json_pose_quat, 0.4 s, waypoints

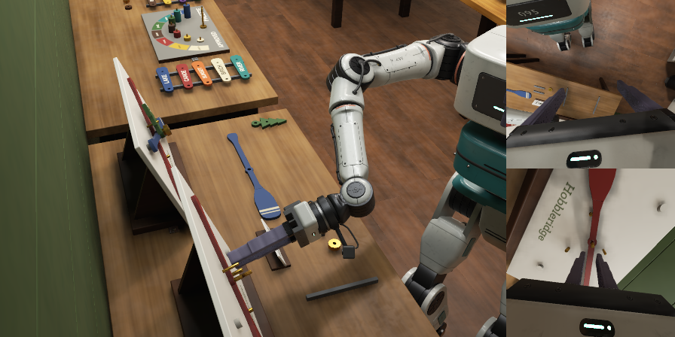R 775 -197 191, 85 -41 -34, 47 28 84, 27. L 350 130 434, 0 0 -100, 0 100 0, 128. Base. Camera 1249 396 997, -52 -59 -61, -74 68 -3
{"right": {"position": [0.775, -0.197, 0.191], "rotation": [0.545, 0.569, 0.587, 0.183], "gripper": 0.027}, "left": {"position": [0.350, 0.130, 0.434], "rotation": [0.000, 0.000, -1.000, 0.000], "gripper": 0.128}, "base": [0.000, 0.000, 0.000]}

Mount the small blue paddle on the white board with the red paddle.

{"right": {"position": [0.712, -0.175, 0.213], "rotation": [0.523, 0.610, 0.559, 0.208], "gripper": 0.032}}
